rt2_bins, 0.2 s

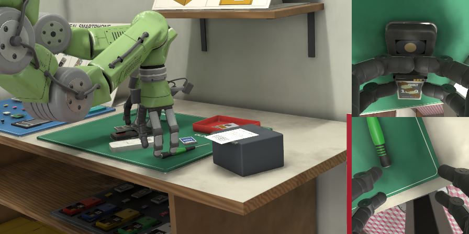R 396 -127 872, 0 0 -100, -41 -91 0, 64, tips 18 -40 146, 18 40 146, -18 40 146, -18 -40 147. L 530 98 847, -31 14 -94, -41 -91 0, 0, tips 18 9 124, 18 -4 122, -18 -22 130, -18 21 130. Base. Camera -464 -1050 1245, 69 69 -24, 69 -72 -7

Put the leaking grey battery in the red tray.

0 128 128 128 128 128 128 124 128 128 128 128 128 128 128 128 128 128 128 128 128 128 128 128 128 128 236 128 134 131 128 120 132 128 119 134 128 137 134 128 128 128
